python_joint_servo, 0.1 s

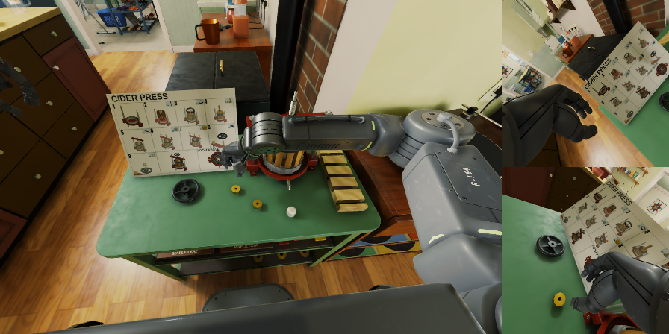R joints 84 34 -91 117 59 -60 51, 458 11 115, -7 4 -100, 76 65 -2, 38, tips 13 15 104, 18 65 105, 3 65 105, -11 65 103, -23 67 92. L joints 121 80 -91 101 95 -81 11, 480 399 341, 0 -1 -100, -98 20 0, 20, tips 12 -23 105, 20 -55 106, 5 -56 105, -8 -33 56, -18 -33 50. Torso joints 616. Base. Head -6 52. Camera 128 -6 540, 62 -6 -78, -10 -99 0
right.servo_j([1.460, 0.589, -1.592, 2.039, 1.037, -1.048, 0.885])
right.gripper.move(0.038)
right.move_thumb(0.013, 0.015, 0.104)
right.move_index(0.018, 0.065, 0.105)
right.move_middle(0.003, 0.065, 0.105)
right.move_ring(-0.011, 0.065, 0.103)
right.move_little(-0.023, 0.067, 0.092)
left.servo_j([2.107, 1.398, -1.583, 1.764, 1.650, -1.417, 0.190])
left.gripper.move(0.020)
left.move_thumb(0.012, -0.023, 0.105)
left.move_index(0.020, -0.055, 0.106)
left.move_middle(0.005, -0.056, 0.105)
left.move_ring(-0.008, -0.033, 0.056)
left.move_little(-0.018, -0.033, 0.050)
torso.move(0.616)
base.move(0.000, 0.000, 0.000)
head.move(-0.101, 0.900)

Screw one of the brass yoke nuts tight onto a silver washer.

right.servo_j([1.396, 0.587, -1.645, 2.017, 0.956, -0.972, 0.798])
right.move_thumb(0.013, 0.014, 0.105)
right.move_little(-0.023, 0.068, 0.092)
left.servo_j([2.106, 1.399, -1.583, 1.765, 1.649, -1.416, 0.191])
left.move_thumb(0.013, -0.023, 0.105)
left.move_index(0.020, -0.054, 0.106)
left.move_little(-0.017, -0.033, 0.050)
